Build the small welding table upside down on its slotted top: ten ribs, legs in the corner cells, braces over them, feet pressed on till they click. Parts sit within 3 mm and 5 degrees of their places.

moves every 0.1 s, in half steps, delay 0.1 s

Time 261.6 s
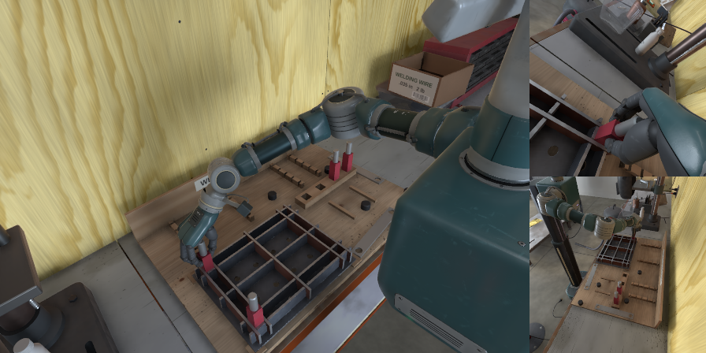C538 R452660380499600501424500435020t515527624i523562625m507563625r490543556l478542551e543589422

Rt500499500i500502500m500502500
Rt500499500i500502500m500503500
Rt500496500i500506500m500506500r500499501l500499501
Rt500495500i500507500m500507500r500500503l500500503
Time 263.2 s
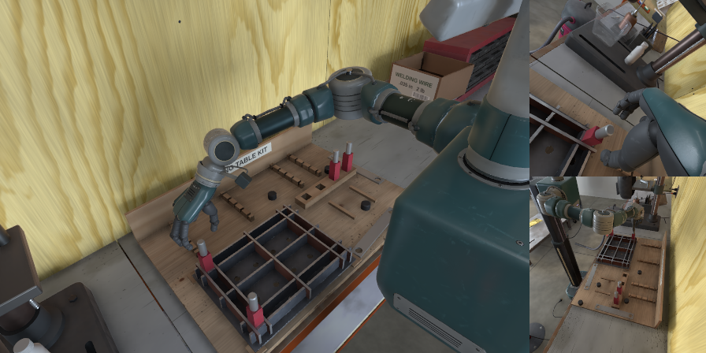C538 R454639382499600501423500436057t515511624i524583625m506583625r490540565l479540559e548577426

R569472560
R574488564499502498500
R575500566e581500525
R575504566
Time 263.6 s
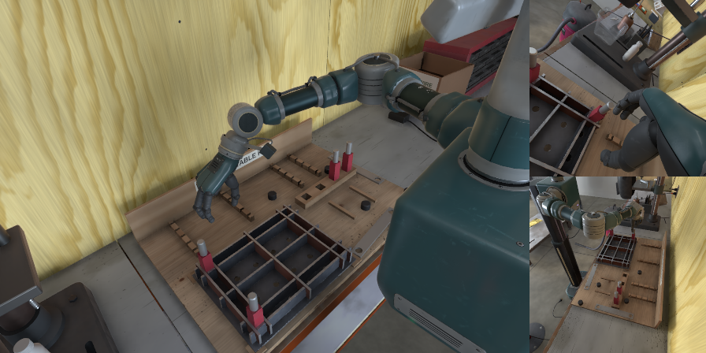C538 R468632395499600501423499437057t515511624i524583625m506583625r490540565l479540559e564574433

R576504567
R579506568500502500500
R580506569e585504506
R580506569
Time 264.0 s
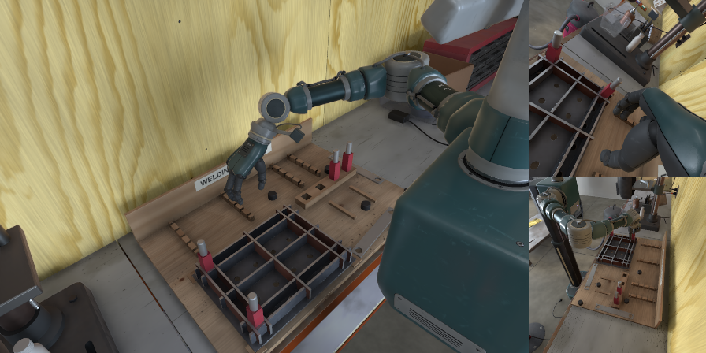C538 R485633410499600500422499437057t515511624i524583625m506583625r490540565l479540559e583575437

R579506568501502497500
R579506568
R578504571
R578506571500502500500e564502488
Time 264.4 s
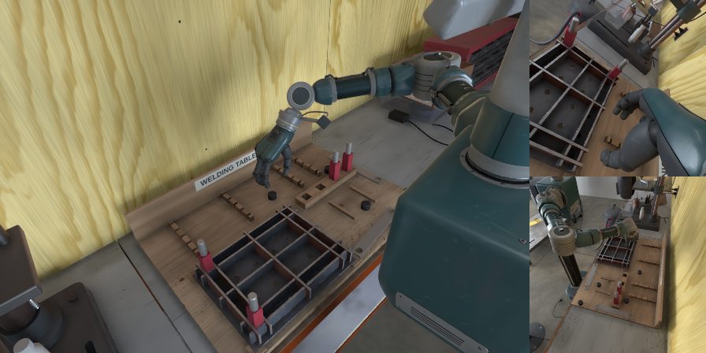C538 R502635426499600500421500438057t515511624i524583625m506583625r490540565l479540559e600576437

R580504569e559496487
R580504569
R580504569
R578506571500502500500
